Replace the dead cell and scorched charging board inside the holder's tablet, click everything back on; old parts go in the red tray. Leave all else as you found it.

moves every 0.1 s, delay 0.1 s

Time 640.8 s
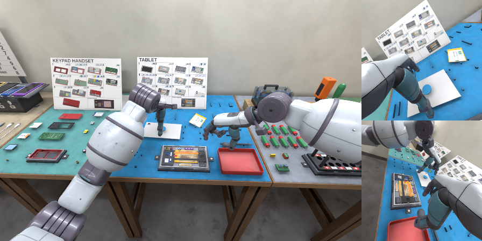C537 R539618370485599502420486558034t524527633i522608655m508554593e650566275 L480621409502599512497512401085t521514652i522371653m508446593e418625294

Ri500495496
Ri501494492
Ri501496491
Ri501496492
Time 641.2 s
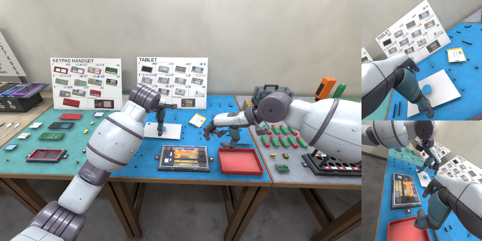C537 R539618370485599502420486558029t524527633i523598647m508554593e650566275 L480621409502599512497512401085t521514652i522371653m508446593e418625294

Rt499495503i501496492
Ri501496492
Ri501496493
Ri501496496
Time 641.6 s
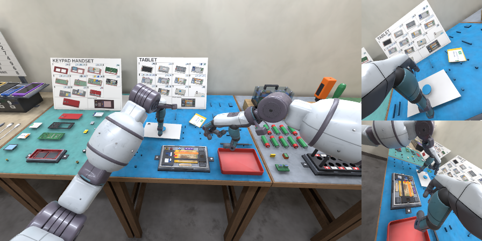C537 R539618370485599502420486558031t523522636i524593636m508554593e650566275 L480621409502599512497512401085t521514652i522371653m508446593e418625294

Ri501496498
Ri500496499
Ri501495500
Ri500495500
Ri500495500
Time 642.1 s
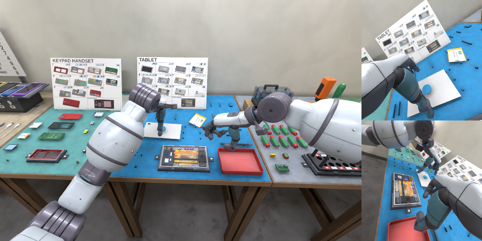C537 R539618370485599502420486558028t523522636i525587635m508554593e650566275 L480621409502599512497512401085t521514652i522371653m508446593e418625294

Ri500495500
Ri500495500
Ri500495500
Ri500495500
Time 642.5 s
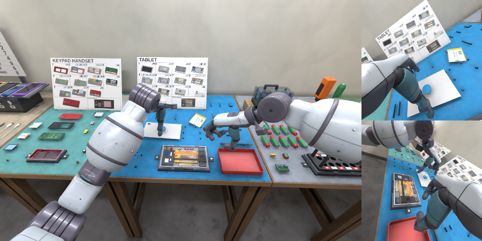C537 R539618370485599502420486558025t523522636i526581635m508554593e650566275 L480621409502599512497512401085t521514652i522371653m508446593e418625294

Ri500495500
Ri500495500
Ri501495500
Ri500495500
